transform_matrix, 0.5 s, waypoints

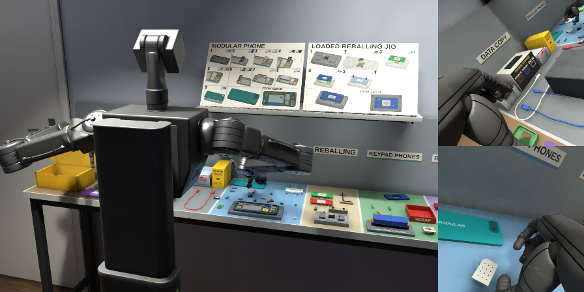R 609 -184 44, 35 18 -92, 81 -55 20, 22, tips 13 15 90, 13 64 91, 6 36 62, -9 34 56, -18 33 50. L 386 421 171, 15 -30 -94, -81 51 -29, 81, tips 13 10 103, 18 -89 104, 3 -89 105, -11 -90 102, -24 -88 86. Base. Camera -995 -499 667, 92 28 -26, 29 -96 0
right matrix: 0.467 0.812 0.351 0.609 0.815 -0.549 0.184 -0.184 0.342 0.200 -0.918 0.044; gripper: 0.022; thumb: 0.013 0.015 0.090; index: 0.013 0.064 0.091; middle: 0.006 0.036 0.062; ring: -0.009 0.034 0.056; little: -0.018 0.033 0.050
left matrix: -0.563 -0.813 0.147 0.386 -0.808 0.505 -0.301 0.421 0.171 -0.289 -0.942 0.171; gripper: 0.081; thumb: 0.013 0.010 0.103; index: 0.018 -0.089 0.104; middle: 0.003 -0.089 0.105; ring: -0.011 -0.090 0.102; little: -0.024 -0.088 0.086
base: 0.000 0.000 0.000

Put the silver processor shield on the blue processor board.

right matrix: 0.466 0.812 0.352 0.624 0.816 -0.548 0.183 -0.162 0.342 0.201 -0.918 0.010; index: 0.014 0.064 0.092; ring: -0.008 0.034 0.055
left matrix: -0.563 -0.813 0.148 0.386 -0.809 0.506 -0.299 0.422 0.168 -0.288 -0.943 0.171
base: 0.000 0.001 0.000
